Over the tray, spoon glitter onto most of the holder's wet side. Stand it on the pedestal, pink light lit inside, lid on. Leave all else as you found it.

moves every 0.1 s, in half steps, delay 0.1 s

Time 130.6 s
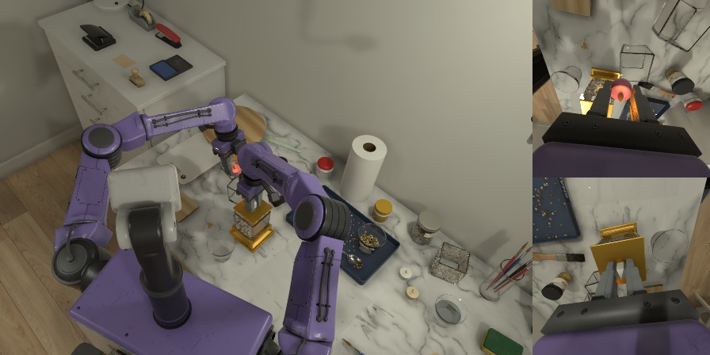C551 R502761433500600500433500425020e536674363 L487755463516598486567500575035e409692424

R531490486 L501498498
R560486472 L506498490
R586486459 L511500476
R608488449 L524500449
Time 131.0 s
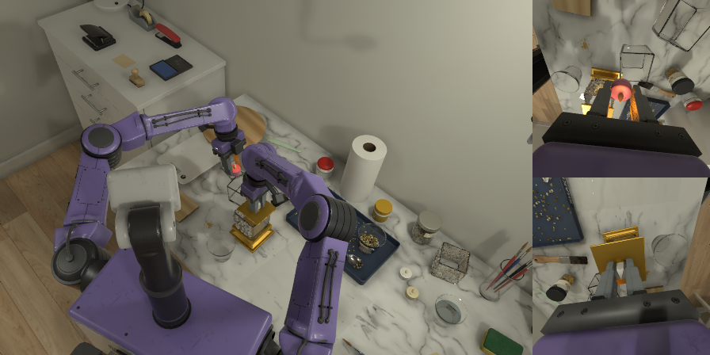C551 R507760431500600500433500426020e539671361 L487755463516598486567500575035e409692424

R617492445 L537502427
R617494445 L549506406e508486498
R610498445e573484445 L552512396e514490499
R589500457e560490456 L552522396e519496499
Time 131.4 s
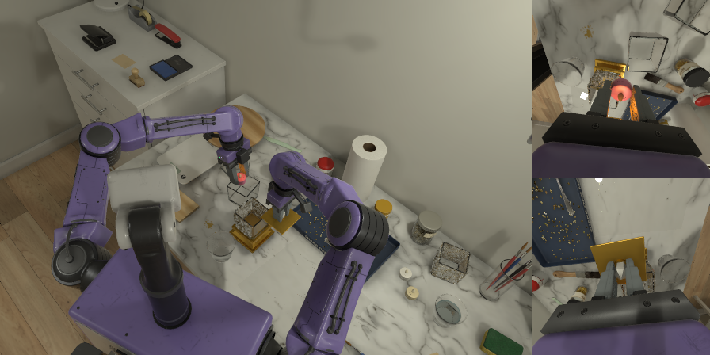C551 R525759422499600501433500426020e552665352 L493755453515598487566500575035e409690424

R564502470e541496468 L547530405e522500501
R535502483e521498484 L536532429
L523528451
L511518476
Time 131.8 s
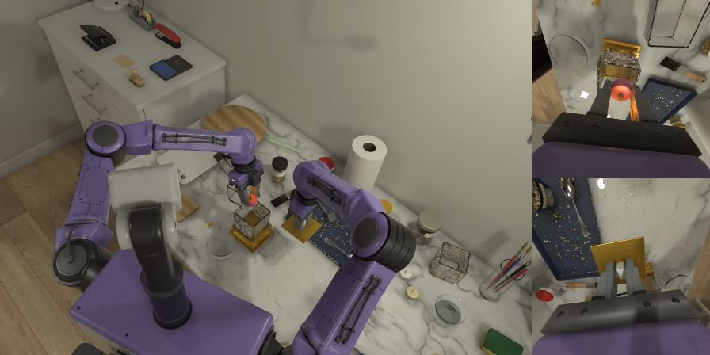C551 R538759416499600500433500426020e560664346 L501760436515598487567500575035e413689424

L504508489
hold
hold
hold
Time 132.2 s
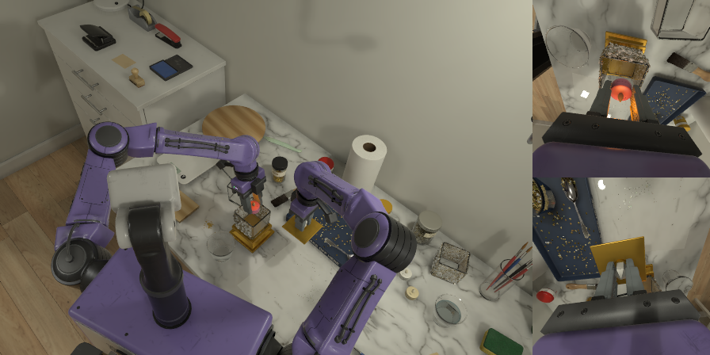C551 R539759416500600500433500425020e561664346 L503762433516598486567500575035e414690424

L499504502
L499512502
L497528501
L498542499
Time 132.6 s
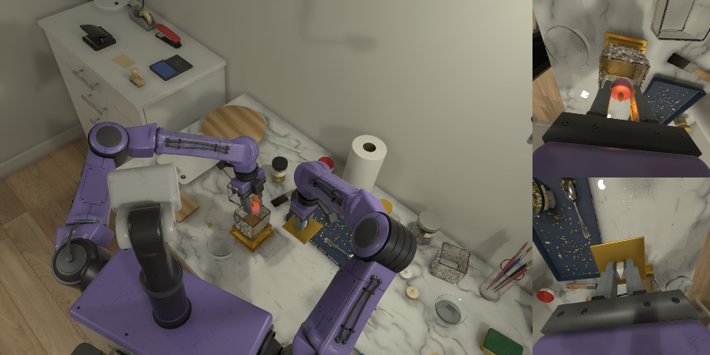C551 R539759416500600500433500426020e561664346 L503763433516598486567500575035e414690424

L498556499
L500564500
L500566500e510534506
L500562500e510538506
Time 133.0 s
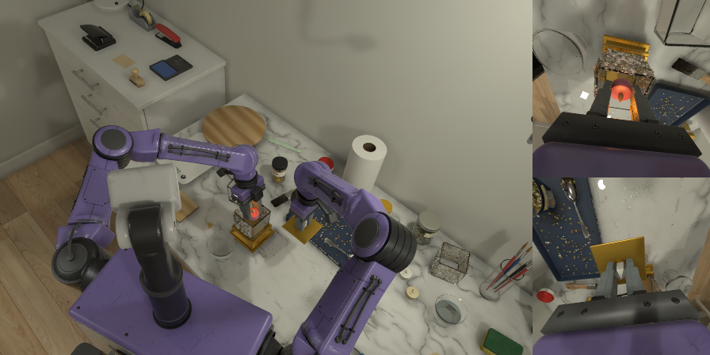C551 R539759416500600500433500425020e561664346 L502773433515598486567500575035e415694425

L500552500
L500540500
L498528499
L498516499500500500510
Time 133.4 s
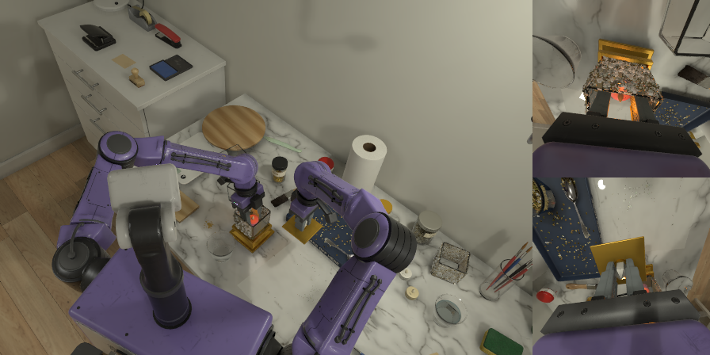C551 R539759416500600500433500425020e560664346 L502782433516598486567500575035e416699425

L500508500500500500506
hold
L500502500500500500497
hold
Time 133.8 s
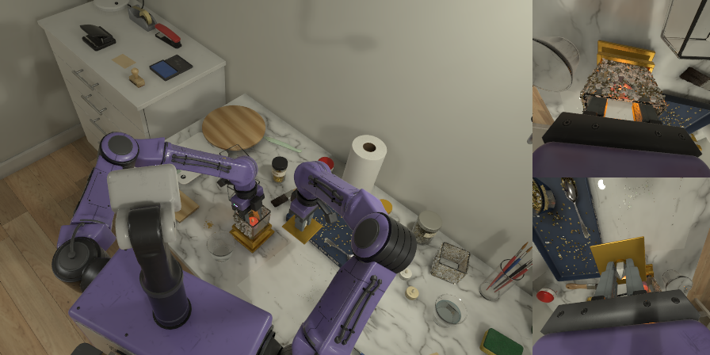C551 R539759416500600500433500426020e561664346 L502783433515598486567500575038e417700425

hold
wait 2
L500496500
L500494500500500500503
L500490500
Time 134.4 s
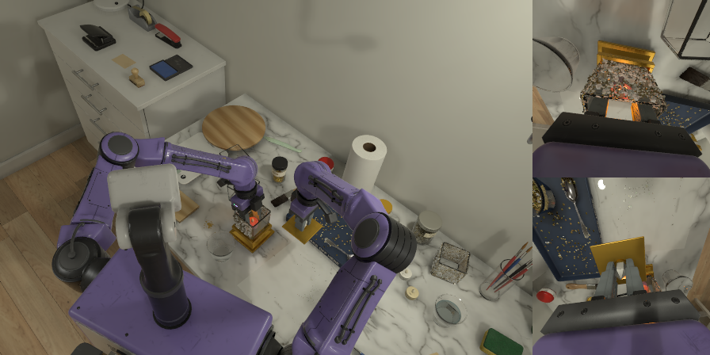C551 R539759416500600500433500426020e561664346 L502783433516598486567500575038e417700425

L501488498
L501488498
L501490498
L500494500
